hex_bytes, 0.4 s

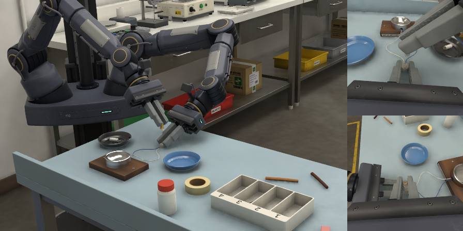R -64 545 1424, 46 68 -56, -77 0 -64, 11. L -60 610 1427, -68 47 -56, -63 0 77, 16. Camera 627, -2 35 94, 100 5 0

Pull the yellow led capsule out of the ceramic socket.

96787A8EA7FF8C9800FFF8008038017FC8047F6B1A
